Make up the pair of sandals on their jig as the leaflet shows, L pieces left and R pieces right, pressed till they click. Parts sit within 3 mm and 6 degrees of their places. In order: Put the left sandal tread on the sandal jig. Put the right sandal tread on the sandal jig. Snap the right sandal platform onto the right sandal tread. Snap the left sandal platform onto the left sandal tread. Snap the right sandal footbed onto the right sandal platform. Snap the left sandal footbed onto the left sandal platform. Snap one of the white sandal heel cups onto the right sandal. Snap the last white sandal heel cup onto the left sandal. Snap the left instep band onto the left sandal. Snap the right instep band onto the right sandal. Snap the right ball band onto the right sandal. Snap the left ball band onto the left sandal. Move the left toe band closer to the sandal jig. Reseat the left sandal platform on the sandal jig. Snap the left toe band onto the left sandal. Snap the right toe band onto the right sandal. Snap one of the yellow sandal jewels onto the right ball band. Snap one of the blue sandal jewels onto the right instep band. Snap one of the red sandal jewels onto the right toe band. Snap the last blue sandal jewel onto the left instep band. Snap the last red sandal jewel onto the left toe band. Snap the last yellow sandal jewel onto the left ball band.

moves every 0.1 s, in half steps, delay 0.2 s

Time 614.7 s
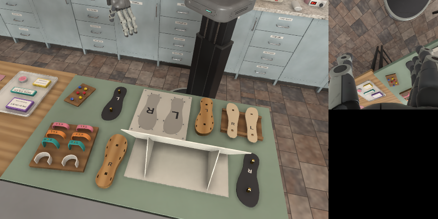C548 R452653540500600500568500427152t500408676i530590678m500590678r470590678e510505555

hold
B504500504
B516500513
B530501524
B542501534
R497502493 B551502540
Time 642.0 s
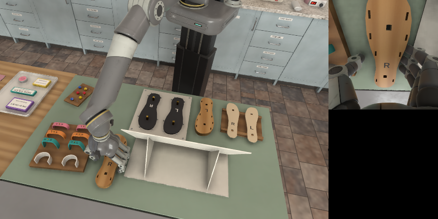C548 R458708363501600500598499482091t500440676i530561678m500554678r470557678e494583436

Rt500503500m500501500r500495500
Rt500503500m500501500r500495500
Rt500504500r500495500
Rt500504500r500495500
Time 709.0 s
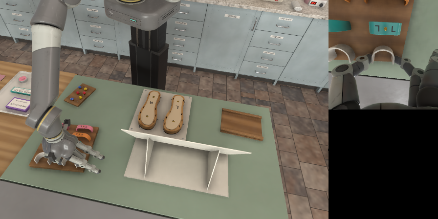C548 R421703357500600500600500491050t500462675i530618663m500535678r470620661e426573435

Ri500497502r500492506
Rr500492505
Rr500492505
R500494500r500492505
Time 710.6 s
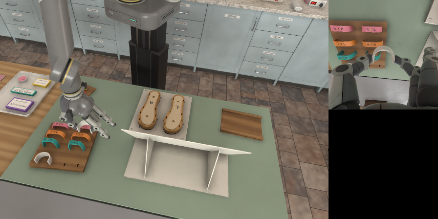C548 R437680389500600499599500489049t500462675i530608671m500535678r470599675e430530450

R566500597
R568500594502502500500
R576500589502504500500
R579500584
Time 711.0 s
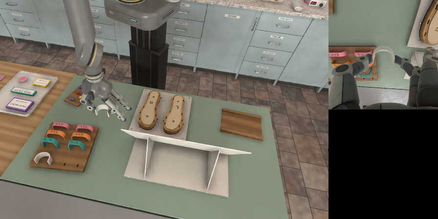C548 R450680409500600499599500487049t500462675i530608671m500535678r470599675e438522452

R576500577500502498500
R575500571
R573500564502502500500
R572502558
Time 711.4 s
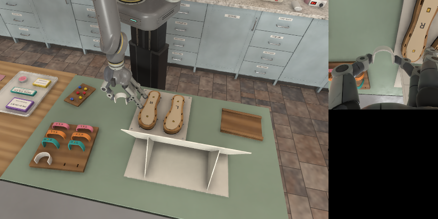C548 R467680428500600499599499485049t500462675i530608671m500535678r470599675e457515453

R572504556502502500500
R569508553
R565510552
R565522552500502500500
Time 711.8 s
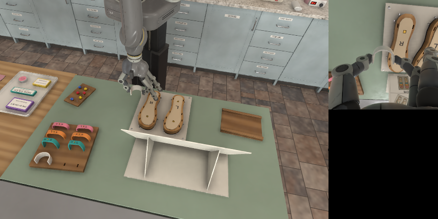C548 R485680443500600499598500483049t500462675i530608671m500535678r470599675e484513455

R567538553
R555546542e592546501
R530544523
R509530508500500498500
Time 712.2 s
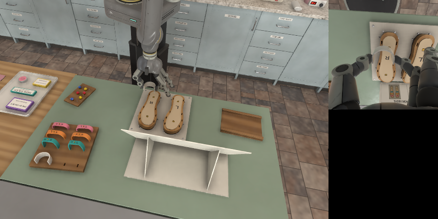C548 R500687454500600500598500482049t500462675i530608671m500535678r470599675e507520457

R500512502
R500502500
hold
hold
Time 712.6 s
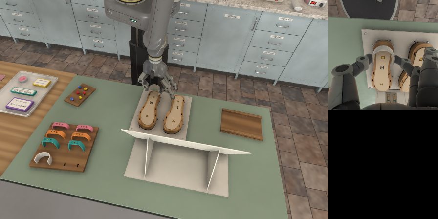C548 R502692456500600500598500481049t500462675i530608671m500535678r470599675e511525455

R500504500498500500500
R500510502
R502512502
R500512500498502500500
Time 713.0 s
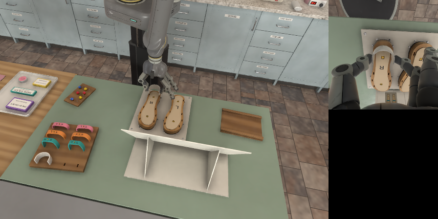C548 R502693456501600499598499481049t500462675i530608671m500535678r470599675e512526455

R498512500
R500514502
R500516500
R500518500
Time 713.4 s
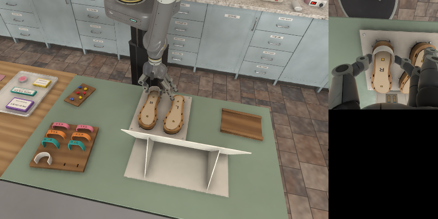C548 R502696456501600498598499480049t500462675i530608671m500535678r470599675e514528454

R500520500
R500524500
hold
hold
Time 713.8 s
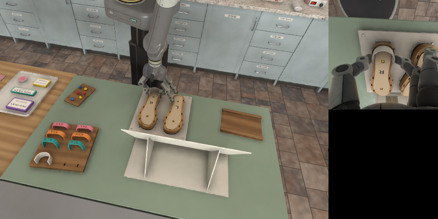C548 R502698456501600498598499480049t500463675i530608671m500535677r470599675e516532453

R502510500
R502502500
hold
R500504500
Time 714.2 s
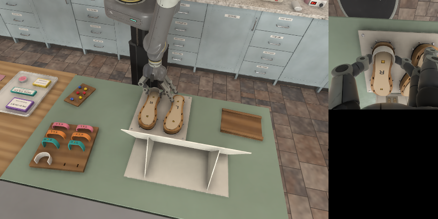C548 R502698456501600498598499480049t500463675i530608671m500535677r470599675e516531453

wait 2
R500502500t500514497m500478495
R500500500t500500501m500499500
Rt500499500m500501500
Rt500498500m500502500
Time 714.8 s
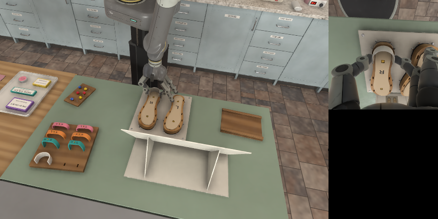C548 R502698456501600498598499481052t500461676i530608671m500537678r470599675e516531453

Rt500497500m500503500
R500498500t500492500i500505497m500508500r500507496
R500476500t500490500i500509494m500509500r500514491
R495454497t500493500i500507495m500506500r500515491
R468448475500498500500i500506495r500514490
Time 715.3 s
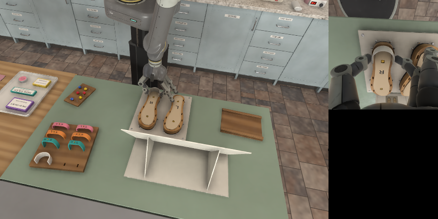C548 R502697456501600498598499480062t500456676i530610669m500542678r470602673e514529454

R443452449i500507494r500513490
R431468437502498500500i500505496r500510492
R429484436502498500500i500507495
R431492437i500505496
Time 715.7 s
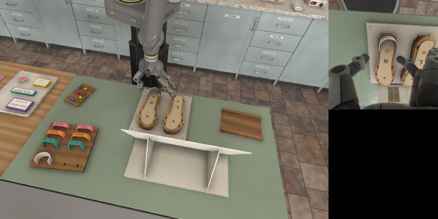C548 R494686448501600498598499482071t500451676i530615665m500546678r470620661e495518453

R429496436500498500500i500505496r500501499
R426498434i500505496
R421500429500498500500e394510488
R414500423e395516493
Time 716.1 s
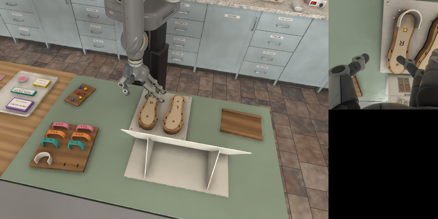C548 R478685434501600498599499484071t500451676i530621660m500546678r470624658e471518449

R412500421500498500500r500502498
R410500420500498500500
R410500420500498500500
R409500418500498500500
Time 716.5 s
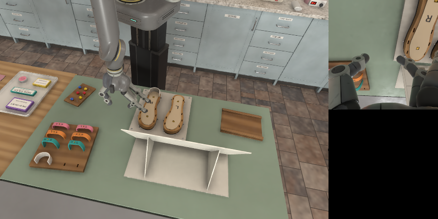C548 R461684419500600499599499485071t500451676i530624657m500546678r470623659e453521448

R411500418500498500500
R411500418
R411500418498498502500
R412500421500496502500
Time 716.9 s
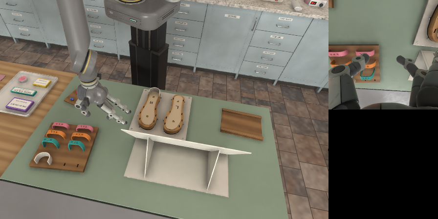C548 R438684399501600500599499487071t500451676i530625657m500546678r470623659e429532449

R412500421
R411502418498498500500
R411506418498498500500
R413510419500498502500
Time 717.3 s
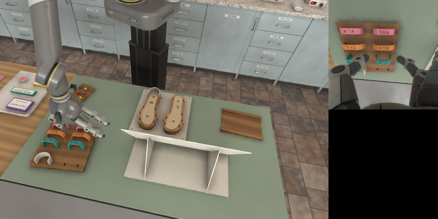C548 R418684381500600500599500489071t500451676i530625657m500546678r470623659e420545447

R421518427500498502500
R431528437498498502500
R448534455
R471536474
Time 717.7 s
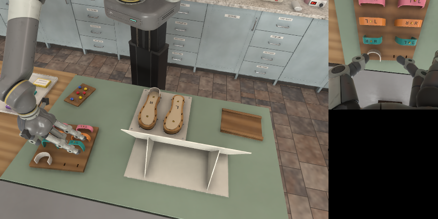C548 R400688364501600501600499491071t500451676i530625657m500546678r470623659e417565442

R489526485
hold
R498500500
hold
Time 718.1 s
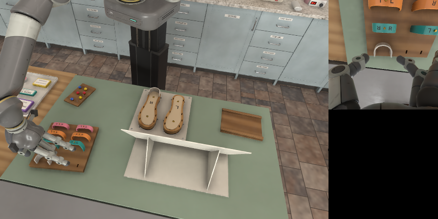C548 R394694358501600500600499491071t500451676i530625657m500546678r470623659e418574440

hold
R502514500500498500500
R502534500
R502542500
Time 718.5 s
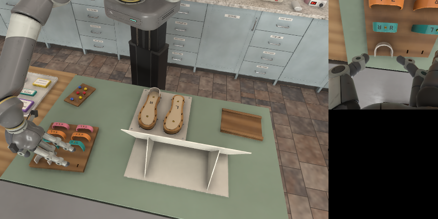C548 R394694359500600500600500492071t500451676i530625657m500546678r470623659e418575440

R500538500500500502500
R500524500
R500508500
hold
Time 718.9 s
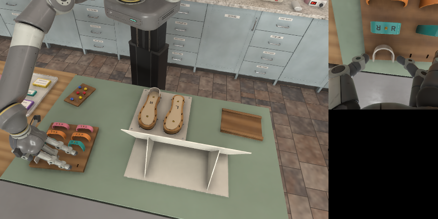C548 R394703359500600500600500492071t500451676i530625657m500546678r470623659e419581439

hold
R500500500t500501500m500499500r500502498
Rt500505500m500495500
hold
Rt500505500m500495500
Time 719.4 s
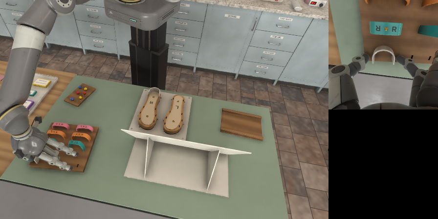C548 R394703359499600500600501492071t500451676i530625657m500546678r470622659e418581439

Rt500505500m500495500
Rt500505500m500495500
Rt500505500m500495500
Rt500505500m500495500
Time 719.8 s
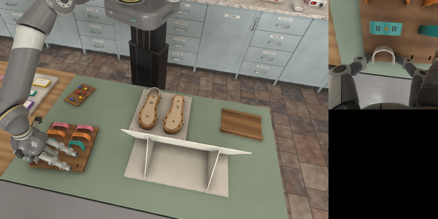C548 R394703359499600500600501492059t500457676i530625657m500539678r470622660e418581439

Rt500505500m500501500
Rt500505499i500499501m500491498r500502498
R500500502t500515496i500495504m500475493r500499501
R502500500t500524493i500493506m500460486r500495504
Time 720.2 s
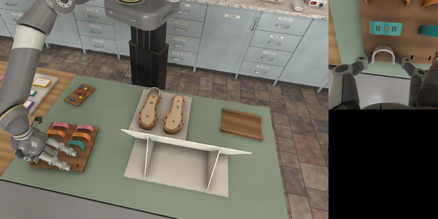C548 R394703359499600500600501492053t500461676i530625657m500538678r470622660e418581439

Rt500526492i500493506m500459485r500492506
Rt500527491i500492506m500459484r500491506
Ri500492506r500492506
Rt500527492i500492506r500492505
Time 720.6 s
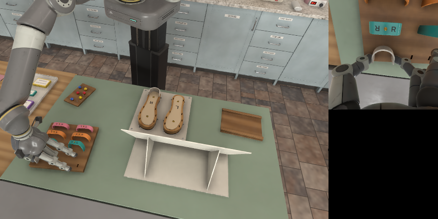C548 R394703359499600500600501492050t500462675i530617664m500535677r470613666e419581439

Ri500492505r500492505
Ri500492505
R500488500r500494503
R500468500i500494503r500494503
